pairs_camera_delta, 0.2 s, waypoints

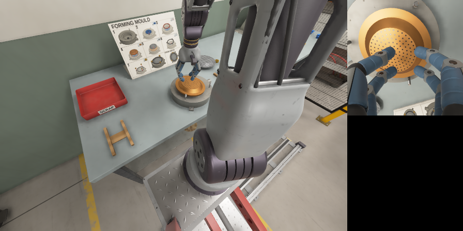R 68 -202 592, 0 57 82, -99 12 -9, 29, tips 19 -23 147, 18 23 147, -18 23 147, -18 -22 146. Base. Camera 490, 0 -57 -82

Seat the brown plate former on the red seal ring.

position x=-45 y=+13 z=+3 rotation rx=+0.0 ry=-0.8 rz=-1.0 grip=-1 thumb thumb_x=+0 thumb_y=+0 thumb_z=+0 index index_x=+0 index_y=+0 index_z=+0 middle middle_x=+0 middle_y=+0 middle_z=+0 ring ring_x=+0 ring_y=+0 ring_z=+0 | base forward=+0 left=+0 turn_left=+0.0
